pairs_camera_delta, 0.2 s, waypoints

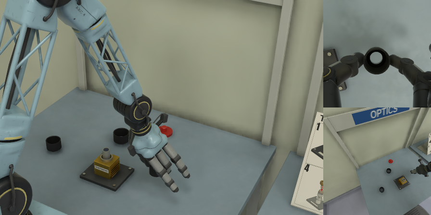R -18 185 1544, 23 70 68, 72 35 -60, 41, tips 0 -34 176, 30 98 175, 0 30 178, -30 105 172. Base. Camera 1063, 2 -85 -53

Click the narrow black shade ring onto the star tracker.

position x=-33 y=-38 z=-8 rotation rx=-0.3 ry=-4.4 rz=-2.3 grip=-14 thumb thumb_x=+0 thumb_y=+9 thumb_z=-2 index index_x=+0 index_y=-2 index_z=+0 middle middle_x=+0 middle_y=-13 middle_z=-3 ring ring_x=+0 ring_y=+3 ring_z=-2 | base forward=+0 left=+0 turn_left=+0.0
